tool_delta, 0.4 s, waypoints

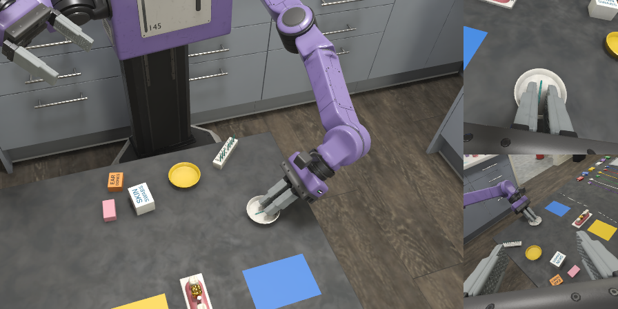R -261 503 642, 82 46 -33, -37 -2 -93, 94. L 117 801 549, -70 64 -31, -40 -1 91, 14. Camera 1643, 4 76 65, 100 -5 0

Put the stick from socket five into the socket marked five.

R500500500 L500500501501500499493
